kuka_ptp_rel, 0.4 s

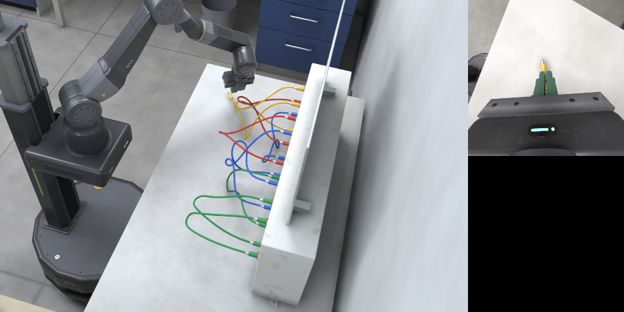R joints -41 51 70 26 59 -96, 486 398 860, -20 31 -93, 84 54 0, 2. Torso joints 430. Base. Camera 805 -1040 2190, -13 64 -76, 96 27 6

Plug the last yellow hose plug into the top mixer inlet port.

PTP_REL {A1 -0.79, A2 1.99, A3 0.27, A4 0.52, A5 -1.29, A6 -2.42}
GRIP(26.0)
